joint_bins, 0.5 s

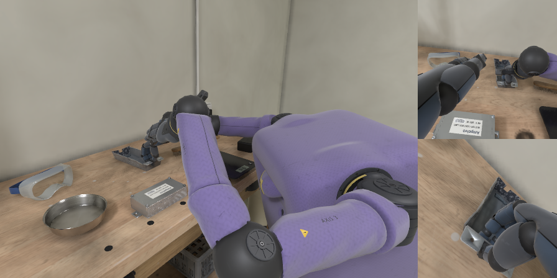R joints 94 40 -67 101 45 -110 88, 626 -264 906, 2 1 -100, 74 -67 1, 0, tips 17 35 104, 26 48 105, 7 48 105. L joints 106 26 -62 104 87 -66 74, 511 -35 1078, -30 -63 -72, -92 39 4, 26, tips 51 -88 64, 26 -129 85, 7 -129 85. Torso joints 187. Camera 483 627 1321, -8 -94 -34, -100 8 1

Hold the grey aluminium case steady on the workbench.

131 127 124 128 130 127 133 0 128 128 128 128 128 128 128 128 128 129 128 129 128 129 127 128 81 128 128 128 128 128 128 128 128 128 128
